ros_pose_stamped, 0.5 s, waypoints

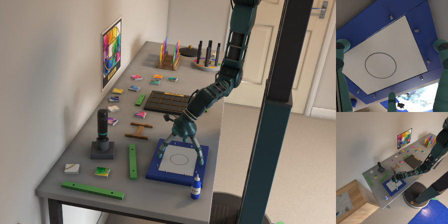R 221 340 34, 0 0 -100, -83 -55 0, 148, tips 0 -93 148, 80 46 148, -80 46 148. Base. Camera 35 1629 916, 17 -86 -48, -97 -23 8
pose: {position: {x: 0.2207, y: 0.3397, z: 0.0344}, orientation: {x: -0.881, y: 0.473, z: -0.001, w: 0.001}}
gripper: {position: 0.1478}
thumb: {thumb_x: 0.0000, thumb_y: -0.0928, thumb_z: 0.1476}
index: {index_x: 0.0800, index_y: 0.0462, index_z: 0.1477}
middle: {middle_x: -0.0804, middle_y: 0.0464, middle_z: 0.1480}
base: {forward: 0.0000, left: 0.0000, turn_left: 0.000}

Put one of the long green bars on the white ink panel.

pose: {position: {x: 0.2333, y: 0.3465, z: 0.0676}, orientation: {x: -0.876, y: 0.480, z: 0.003, w: 0.049}}
gripper: {position: 0.1408}
thumb: {thumb_x: 0.0000, thumb_y: -0.0795, thumb_z: 0.1523}
index: {index_x: 0.0684, index_y: 0.0391, index_z: 0.1529}
middle: {middle_x: -0.0663, middle_y: 0.0385, middle_z: 0.1528}
base: {forward: 0.0007, left: 0.0000, turn_left: 0.000}
